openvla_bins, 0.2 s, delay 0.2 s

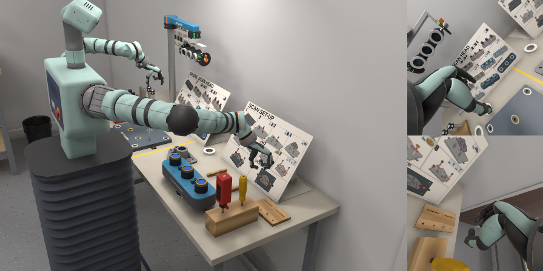R 207 125 1397, -3 97 24, 100 3 -2, 9, tips 14 24 91, 14 55 92, 6 37 62. L -243 -258 1937, -2 89 46, -90 18 -39, 40, tips 13 -3 105, 13 -75 105, 6 -37 62. Base. Camera 1746, 1 -89 -46

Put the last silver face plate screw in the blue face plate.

135 162 139 128 134 132 27 128 128 128 128 128 128 128 128 128 128 128 128 128 128 128 126 128 128 128 128 128 128 128 128 128 128 128 128
